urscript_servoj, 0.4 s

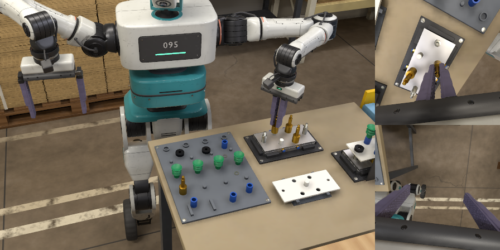R joints -11 127 29 106 -51 93 -150, 370 -348 256, 0 0 -100, 0 -100 0, 128. L joints 112 85 -104 133 -83 94 1, 309 337 78, 0 0 -100, -74 -67 0, 11. Torso joints 341. Base. Camera 1365 -159 991, -76 14 -64, 17 99 1
servoj([-0.1866, 2.2123, 0.5115, 1.8421, -0.8919, 1.6286, -2.6210]) # right
rq_move(0) # right
servoj([1.9629, 1.4790, -1.8214, 2.3272, -1.4513, 1.6466, 0.0146]) # left
rq_move(234) # left
set_torso([0.341])
set_base([0.000, 0.000, 0.0000])

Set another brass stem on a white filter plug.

servoj([1.9392, 1.4824, -1.8345, 2.3315, -1.4791, 1.6213, 0.0133]) # left
rq_move(255) # left
